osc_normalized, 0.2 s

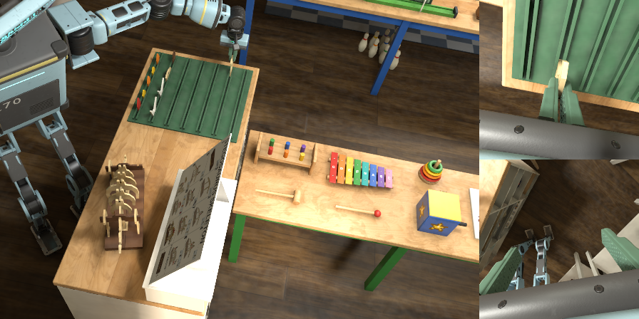R 433 -345 374, 0 0 -100, 0 -100 0, 110. L 185 842 113, 0 0 -100, -74 -67 0, 5. Base. Camera 1369 -210 1567, -41 42 -81, 61 79 9

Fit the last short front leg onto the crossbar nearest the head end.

[0.000, 0.000, 0.000, 0.000, 0.000, 0.000, -1.00, 0.000, 0.000, 0.050, 0.000, 0.000, 0.000, 1.00, 0.000, 0.000, 0.000]
